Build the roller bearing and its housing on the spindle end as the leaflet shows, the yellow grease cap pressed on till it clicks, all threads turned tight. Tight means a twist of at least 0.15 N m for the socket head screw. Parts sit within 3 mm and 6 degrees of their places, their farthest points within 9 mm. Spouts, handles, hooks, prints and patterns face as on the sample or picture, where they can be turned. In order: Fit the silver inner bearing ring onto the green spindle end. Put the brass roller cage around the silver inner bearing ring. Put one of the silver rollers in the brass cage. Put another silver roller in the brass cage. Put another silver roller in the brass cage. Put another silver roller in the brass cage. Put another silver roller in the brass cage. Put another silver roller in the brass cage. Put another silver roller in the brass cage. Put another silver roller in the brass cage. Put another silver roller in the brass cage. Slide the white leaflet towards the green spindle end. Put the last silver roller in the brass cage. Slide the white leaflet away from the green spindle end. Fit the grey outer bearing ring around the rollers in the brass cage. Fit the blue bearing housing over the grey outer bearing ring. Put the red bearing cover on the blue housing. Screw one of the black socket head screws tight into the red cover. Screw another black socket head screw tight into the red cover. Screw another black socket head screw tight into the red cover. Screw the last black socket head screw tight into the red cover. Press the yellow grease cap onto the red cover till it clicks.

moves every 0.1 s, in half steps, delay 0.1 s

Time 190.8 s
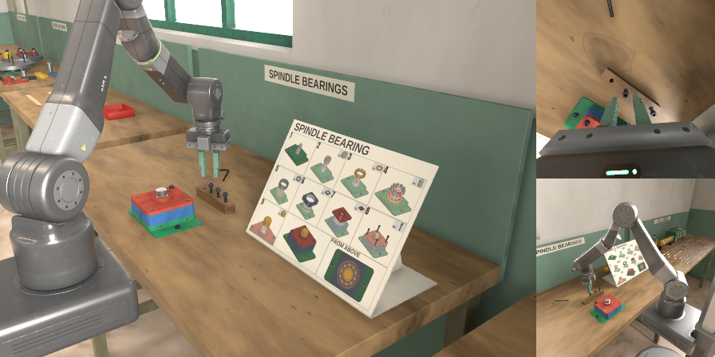C522 R458629573499600499597501478026e420503521

hold
hold
R501516496502500499500
R499532496501500498500
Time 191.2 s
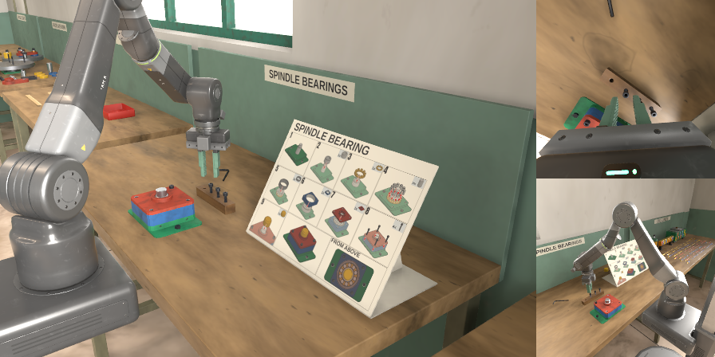C522 R457629573499600500598501478026e420503521

R499532498
R499524498502500499474
R499512496
hold
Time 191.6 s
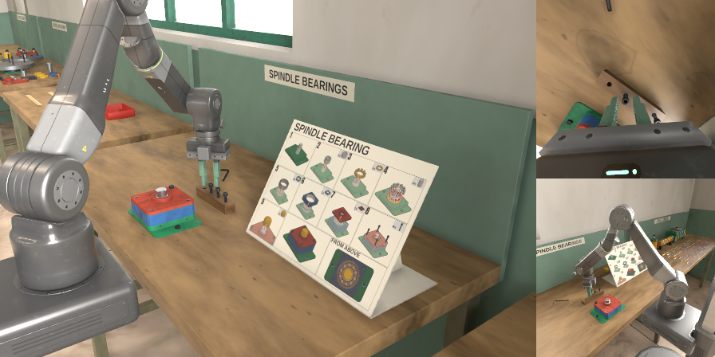C522 R458636573500600500598500478026e421506524

hold
hold
hold
hold
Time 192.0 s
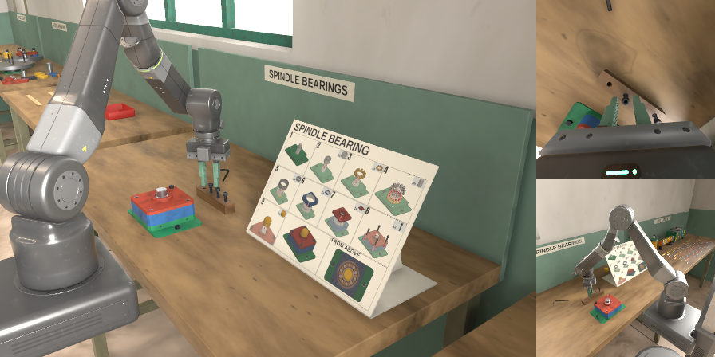C522 R457636572500600501598500478024e421506524

hold
R499496498
R499484498
R499468496
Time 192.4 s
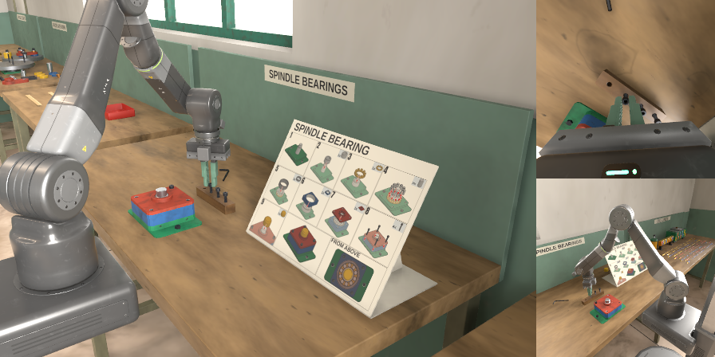C522 R457635573500600500598500478012e421506524

R496452495500498500500
R490444493500492500500
R473446485500468500500
R456456475500438500500
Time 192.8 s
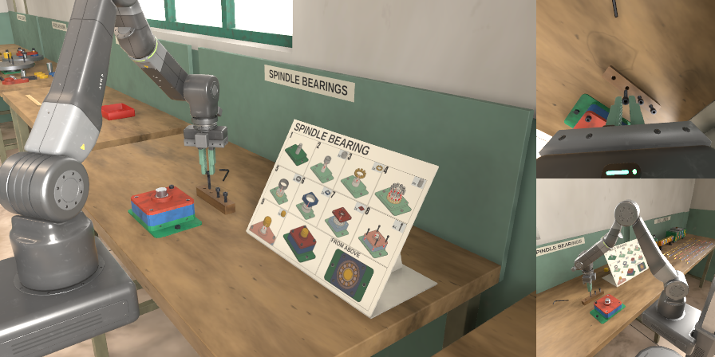C522 R456625572500600501599500484012e419501519

R451468472500416500500
R451476474500404500500
R451482474500400500500
R453484474500398500500
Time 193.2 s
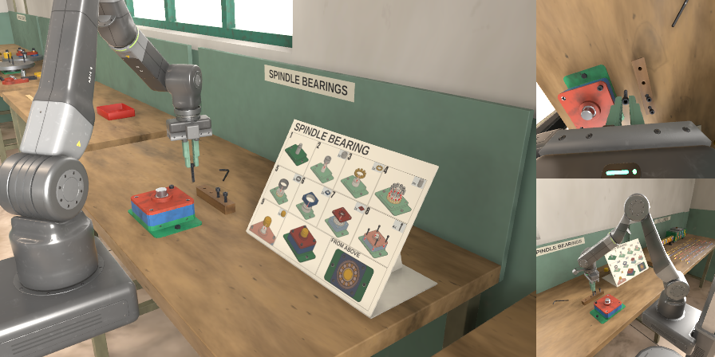C522 R445618566500600501588499548012e412495510

R453486474500398500500
R453490474498398501500
R451492474498398501500
R451492474501398502500
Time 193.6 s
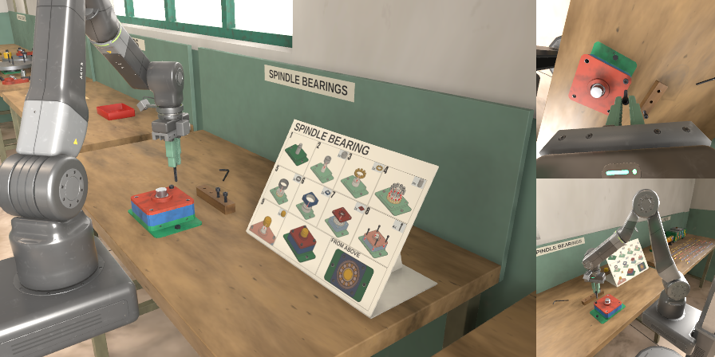C522 R434616561500600500528500596012e406491504

R453494472501398502500
R453496474500398500500
R453498474500398500500
R453500474501400502500
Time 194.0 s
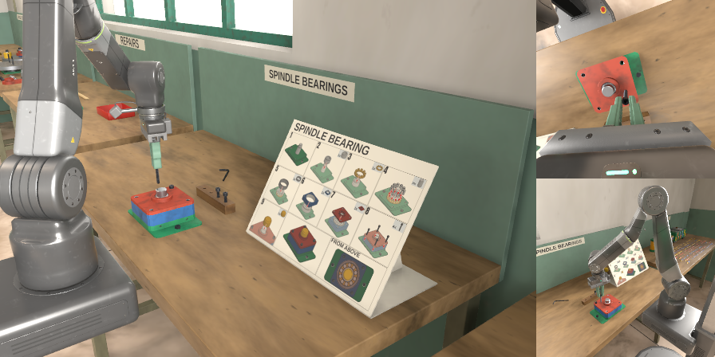C522 R425615556500600500461500592012e401488499

R453504474501410502500
R454508476500424500500
R464514481500450500500
R477518486501478502500
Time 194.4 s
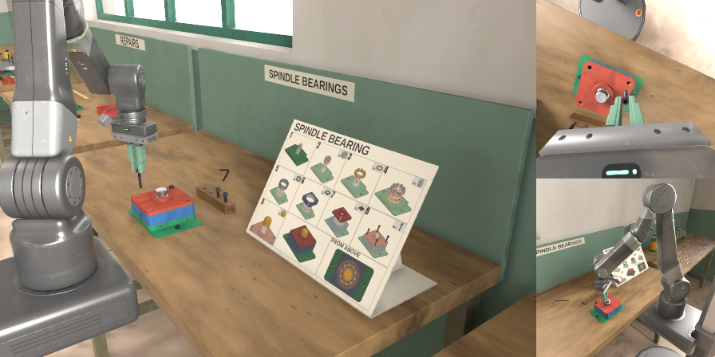C522 R413617550500600500409500542012e397486494

R490512493
R497502497500500500500
R501498498
hold
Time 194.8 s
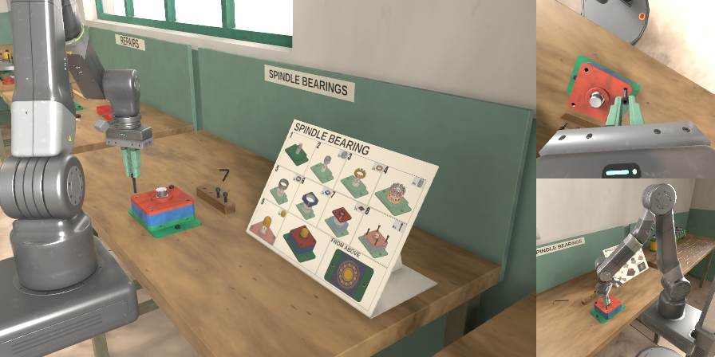C522 R411619549500600499407500537012e396487495

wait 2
R502510499
R502520499502500499500
R502524499
R499526498
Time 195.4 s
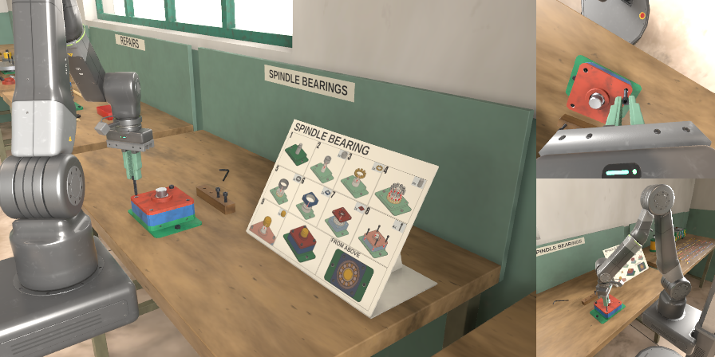C522 R411621549500600500407500538012e396487497

R499536498
R501542498
R501534498
R499520498
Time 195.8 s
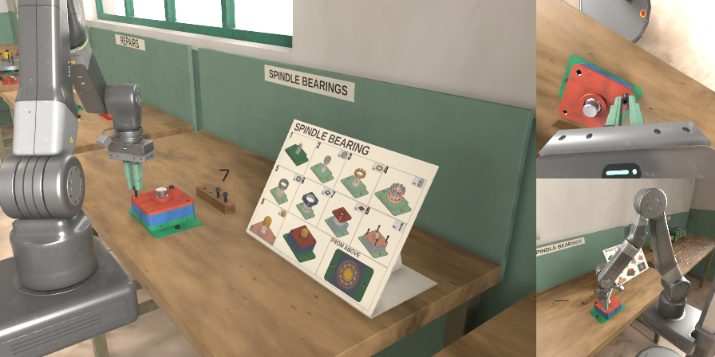C522 R411629549500600500407500538012e396491505

R499508498
hold
hold
R501502498500550500500
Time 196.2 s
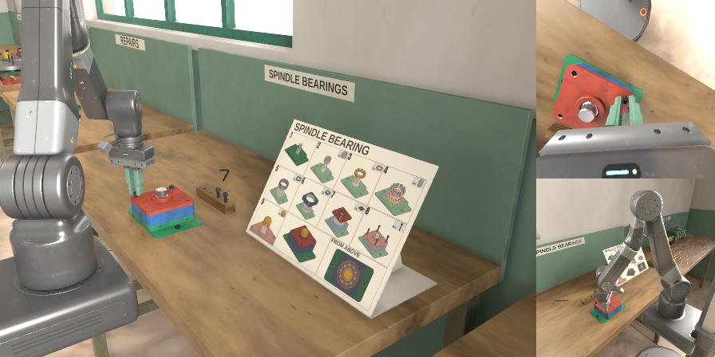C522 R411631549500600500407500537012e396492507

R501502498500600500500
R501502498500616500500
R501502498500618500500
R501502498500618500500
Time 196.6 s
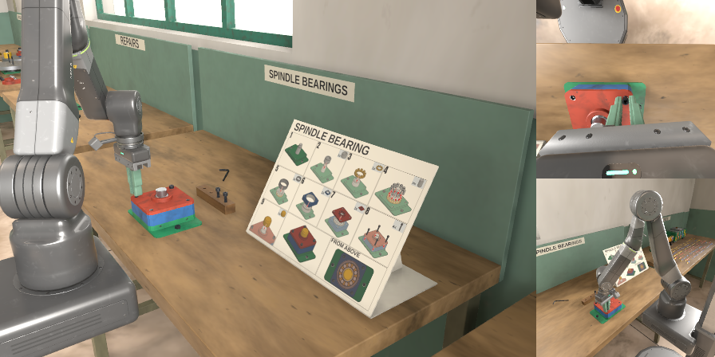C522 R411631549500600500444500583012e396492507

R499502498500618500500
R499502498500618500500
R499502498500618500500
R499502498500618500500
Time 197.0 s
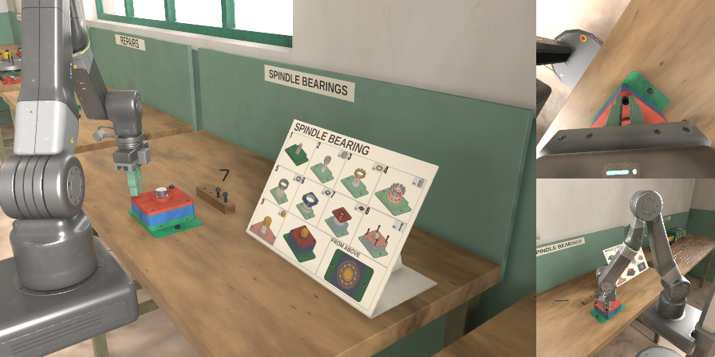C522 R411631549500600500530500596012e395492507

R499502498500620500500
R499502498500620500500
R500502500500618500500
R502502499500618500500
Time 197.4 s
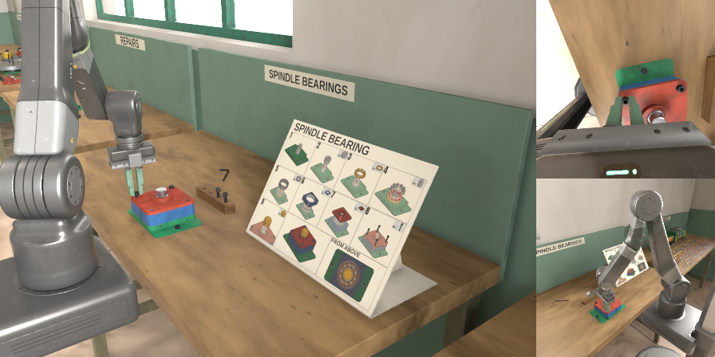C522 R411632549500600500593500536012e395492507

R502502499500618500500
R502502499500618500500
R502500499500618500500
R502500499500620500500
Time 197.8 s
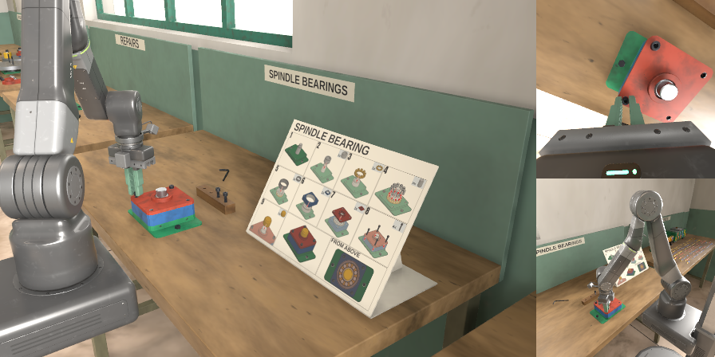C522 R411632549500600500587500450012e396492508

R502500499500620500500
R502500499500618500500
R502500499500618500500
R501500498500618500500
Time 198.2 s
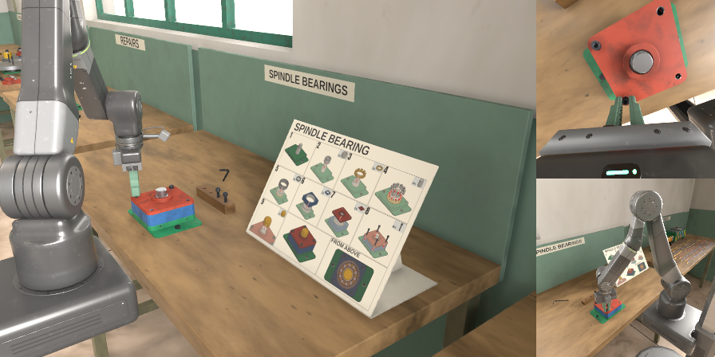C522 R411632549500600500525500403012e396492507

R501500498500616500500
R501500498500616500500
R501500498500610500510
R501500498500568500507
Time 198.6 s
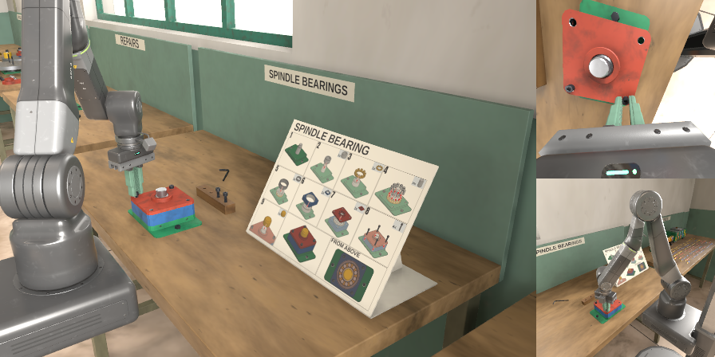C522 R411632549500600500431500427012e396492507

hold
hold
R501500498500492500500
R501500498500452500500
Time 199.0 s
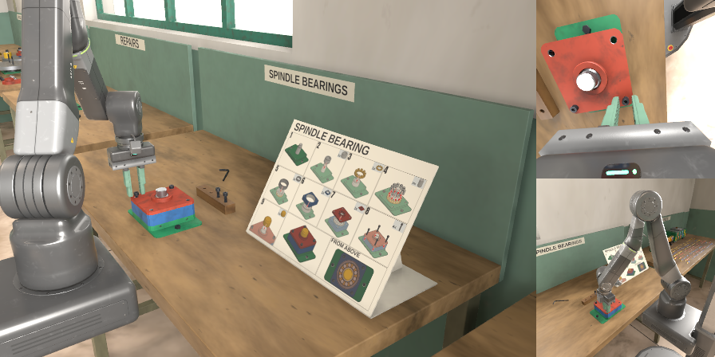C522 R411632549500600500413500451022e396492507

R501498498500406500500
R501498498500386500500
R499498498500382500500
R499500498500382500500
